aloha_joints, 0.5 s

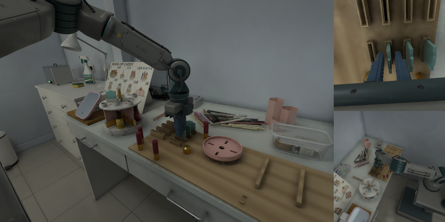R joints -27 67 -53 92 62 56 45, 619 -64 49, 0 0 -100, 100 -5 0, 18. Torso joints 513. Base. Camera 177 -368 349, 72 59 -37, 61 -79 -7
[-0.476, 1.161, -0.931, 1.598, 1.089, 0.974, 0.784, 0.16, 0.513, 0.000, 0.000, 0.000]

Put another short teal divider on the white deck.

[-0.477, 1.161, -0.931, 1.599, 1.090, 0.973, 0.791, 0.00, 0.513, 0.000, 0.000, 0.000]
